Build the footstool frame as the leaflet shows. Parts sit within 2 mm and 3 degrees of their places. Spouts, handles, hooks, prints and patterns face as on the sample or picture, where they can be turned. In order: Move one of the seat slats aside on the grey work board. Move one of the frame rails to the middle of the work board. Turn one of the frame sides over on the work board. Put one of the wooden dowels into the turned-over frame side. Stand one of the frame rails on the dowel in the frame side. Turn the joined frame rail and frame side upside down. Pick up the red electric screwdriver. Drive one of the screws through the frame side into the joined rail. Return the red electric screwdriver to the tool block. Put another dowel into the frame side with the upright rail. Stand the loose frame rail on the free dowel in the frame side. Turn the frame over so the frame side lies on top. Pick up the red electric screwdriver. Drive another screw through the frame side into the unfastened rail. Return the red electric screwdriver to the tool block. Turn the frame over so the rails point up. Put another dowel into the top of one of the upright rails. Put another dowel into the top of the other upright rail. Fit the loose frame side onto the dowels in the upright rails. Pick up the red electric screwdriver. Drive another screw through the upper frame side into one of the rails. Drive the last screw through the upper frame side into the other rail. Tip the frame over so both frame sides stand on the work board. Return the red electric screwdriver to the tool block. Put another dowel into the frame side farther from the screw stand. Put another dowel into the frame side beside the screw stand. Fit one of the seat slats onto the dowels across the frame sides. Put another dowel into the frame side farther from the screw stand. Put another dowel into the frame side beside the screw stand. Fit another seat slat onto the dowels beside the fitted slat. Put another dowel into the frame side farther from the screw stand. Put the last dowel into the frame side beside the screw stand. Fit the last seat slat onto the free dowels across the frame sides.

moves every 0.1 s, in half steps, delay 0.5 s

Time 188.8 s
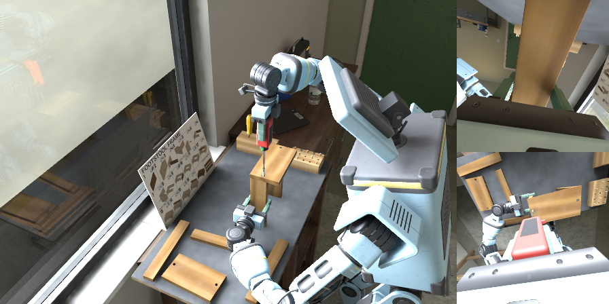C539 R521701518500600499544501590042e579671563 L520780525543499590410500543064e530773407

hold
hold
R498526499 L500502500502500501500
R498530499
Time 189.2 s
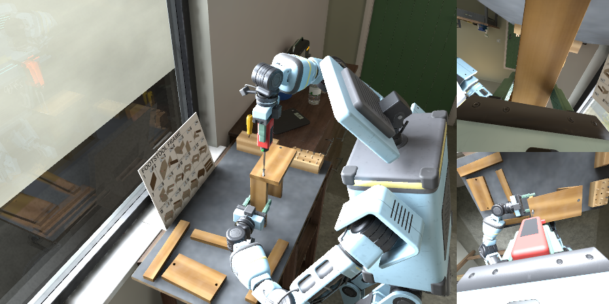C539 R521701518499600499543502590042e580671564 L520780525543499590410500543064e530773408

R498532499
R498534499
R496534500
R496536500
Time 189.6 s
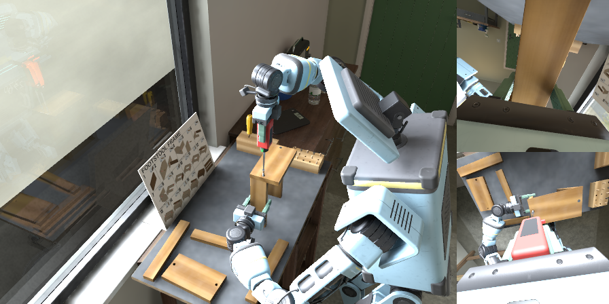C539 R521702518498600499543501590042e580671564 L520780525543499590410500543064e530773407

hold
R498536499
hold
R496536498
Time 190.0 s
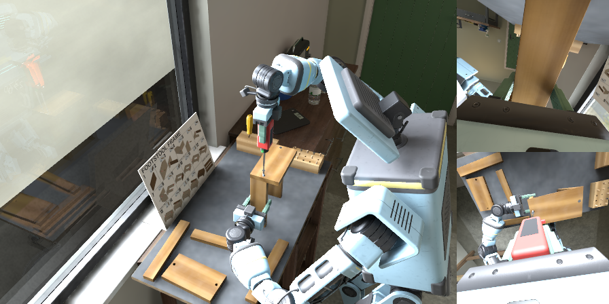C539 R522702518498600499543502590042e580671564 L520780525543499590410500543064e530773408

R496536500
R496536500
R496536500
R496538498
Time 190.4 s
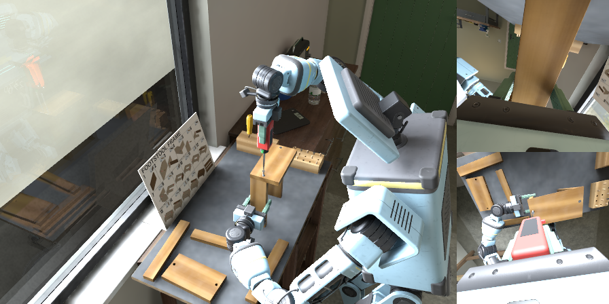C539 R522703518498600499542502591042e580671565 L520780525544499590410500544064e530773408

hold
hold
R496538500
hold
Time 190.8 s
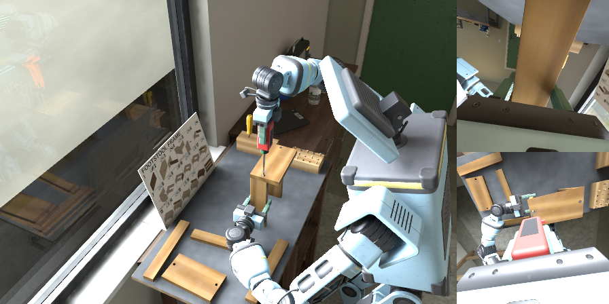C539 R522704518498600499542502591042e580672565 L520780525544499590410500544064e530773408

R496538500
hold
R496538500
R496538500
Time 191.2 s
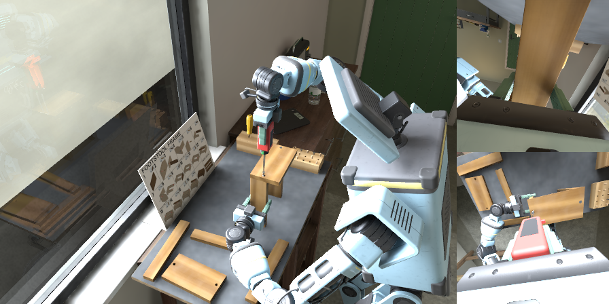C539 R522704518498600499542501591042e580672565 L520780525544499590410500544064e530773408

R496538500
R496538498
R496538498
R496538500
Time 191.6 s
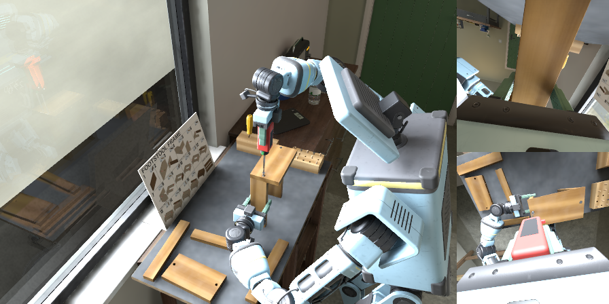C539 R522705518498600499542502591042e579672566 L520780525544499590410500544064e530773408

R496538500
R496538500
R496538500
R494538499
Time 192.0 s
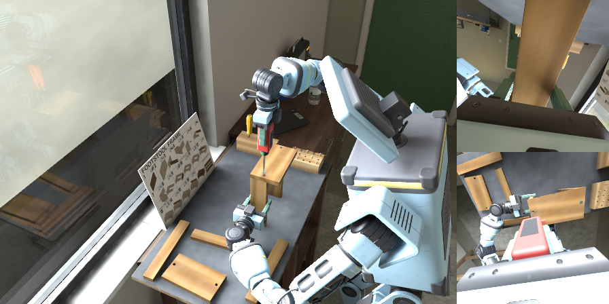C539 R522705518498600499541502591042e579672566 L520780525544499590410500544064e530773408

R494538499
R496538500
R496538500
R496538500
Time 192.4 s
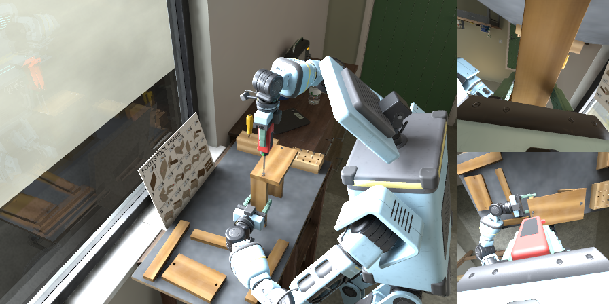C539 R522706518498600499541501591042e579673566 L520780525545499589411500545064e530773408

R496538500
R496538500
R496538500
R494538499
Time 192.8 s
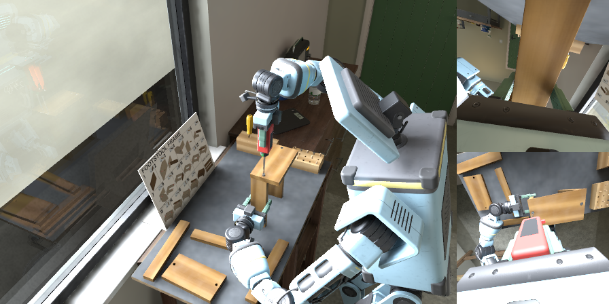C539 R522707518498600499541501591042e579673566 L520780525545499589411500545064e530773408

R494538499
R496540500
hold
hold
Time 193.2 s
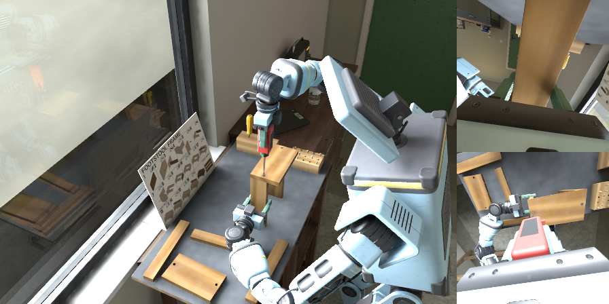C539 R522707518498600499541501591042e579673567 L520780525545499589411500545064e530773408

R494538499
R494538499
R496540500
hold
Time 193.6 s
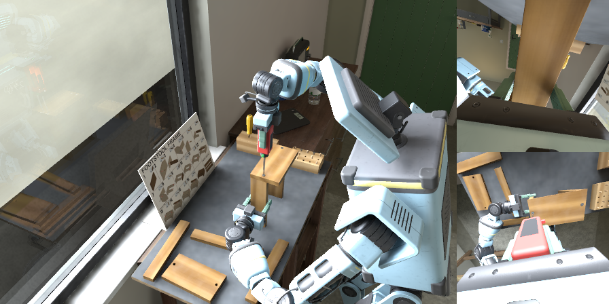C539 R522708518498600499541501591042e579673567 L520780525545499589411500545064e530773408

hold
hold
hold
hold
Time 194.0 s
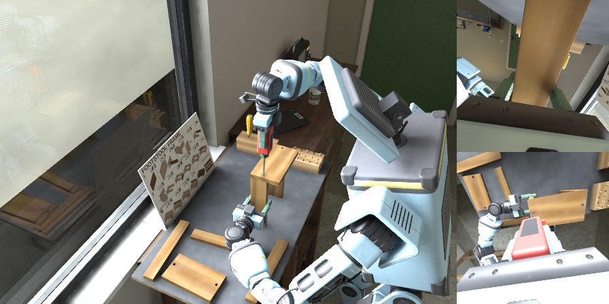C539 R522708518498600499540501591042e579674567 L520780525546499589411500546064e530773409

hold
hold
R494536499
R494540499
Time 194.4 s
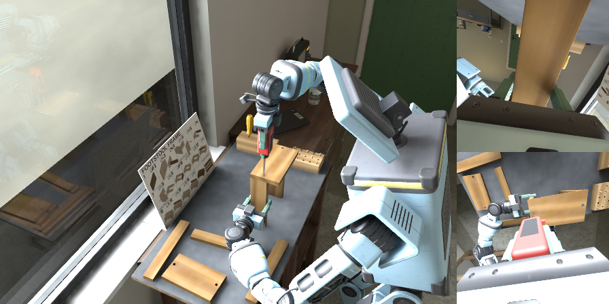C539 R522709518498600499540501592042e579674567 L520780525546499589411500546064e530773409

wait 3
R498520499501504498500
R500498500501500498500
R502486501
R503472503
R503446512
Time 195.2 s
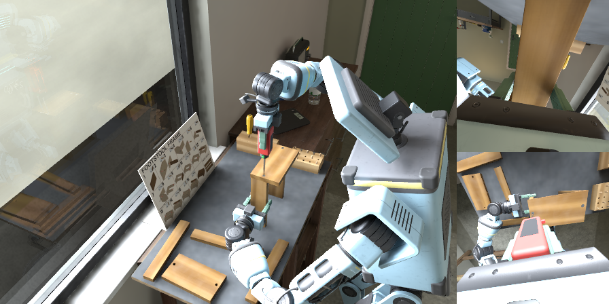C539 R522709518498600500540501592042e579674567 L520780525546499589411500546064e530773409

R503440528500502500500
R503460558e521482522 L502502501500500500500
R505480589
R508502606498502499500
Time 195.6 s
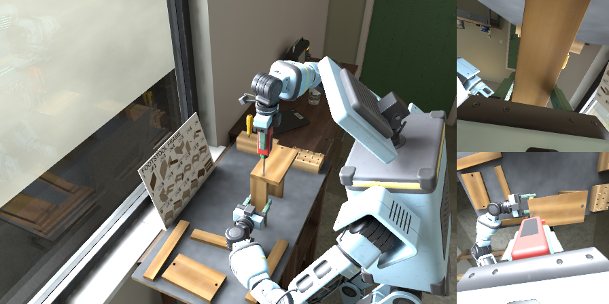C539 R522708518499600500538500592042e579674567 L520780525545500589411499545064e530773408

R510518607
R510528607501502498500e534512572
R509534604e540506563
R510536602e536514562
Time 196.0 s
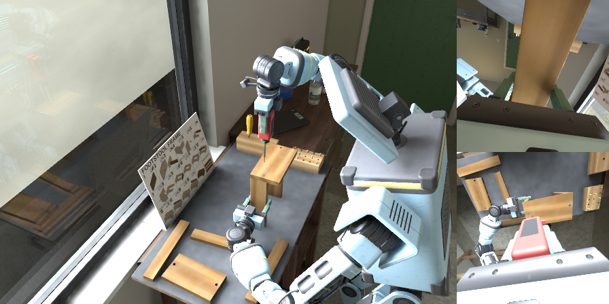C539 R523697527498600500540501592042e582670567 L520780525543499590410500543064e531773407

R510540602e530526561
R510540602500502500500e532528557
R509544600e530530552
R510546598e528530547
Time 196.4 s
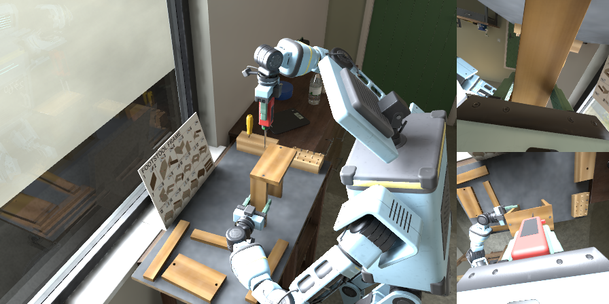C539 R525701550499600500541501591042e588672583 L520780525543499590410500543064e531773407

R510544598e525528542
R509548600499502497500e524536539
R510548598e526534535
R509550595e523530532
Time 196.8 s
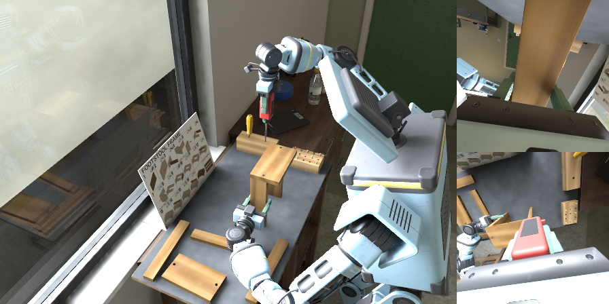C539 R527709572499600500542501591042e596676597 L520780525543498590410500543064e531773407

R509552595e521530527
R509558594500502500500
R508558591
R508564586
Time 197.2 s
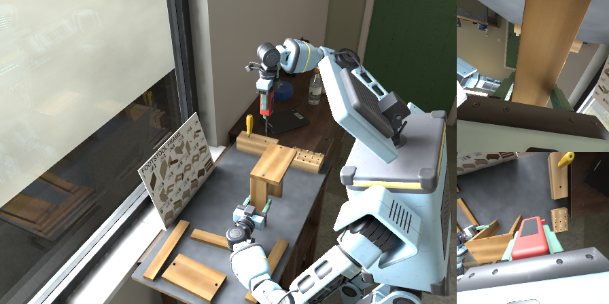C539 R529719594500600499543501590042e602683606 L520780525543498590410500543064e531774407

R507566579
R506568561
R505564544502502501500e502524510
R501548522
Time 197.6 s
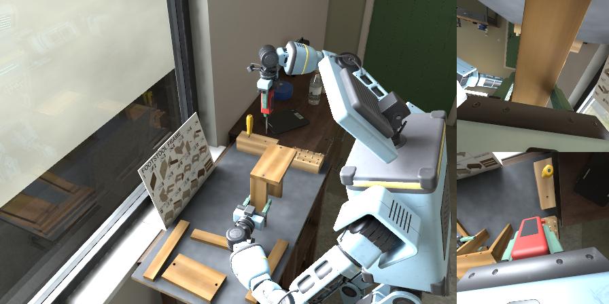C539 R531731615499600499543501590042e606690612 L520780525543498590410500543064e531774407

R501530507
R500516500
R500504500
hold
